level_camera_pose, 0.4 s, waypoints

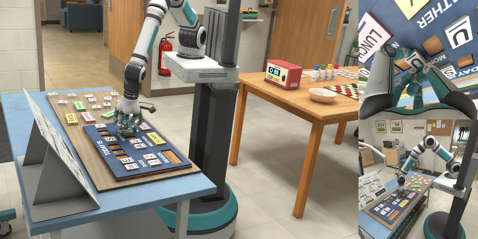R -179 634 1435, -13 99 4, -89 -10 -45, 35, tips 0 -37 146, -20 7 93, 11 16 148, -11 17 148, 13 4 122. Base. Camera 684, 3 37 93, 100 -7 0
R455659609487599504411490455035t500500500i500500500m500500500r500500500l500500500 B500500500

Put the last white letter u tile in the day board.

R456659609495600501411496455021t500510496m497493497r503492496l501501499
